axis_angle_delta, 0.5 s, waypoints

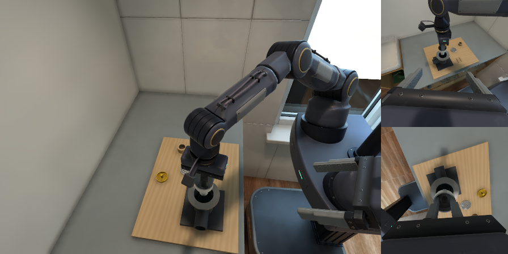R 513 187 189, 0 0 -100, 97 -24 0, 26. L 298 278 355, 66 -33 -68, -49 -87 -6, 110. Camera 499 498 735, 10 -69 -71, -99 -10 -4

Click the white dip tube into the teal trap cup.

right position: 0.1 0.0 -5.5; gripper: 2.8
left position: 0.0 0.0 0.0; rotation: 0.74 -0.67 0.02 0.1
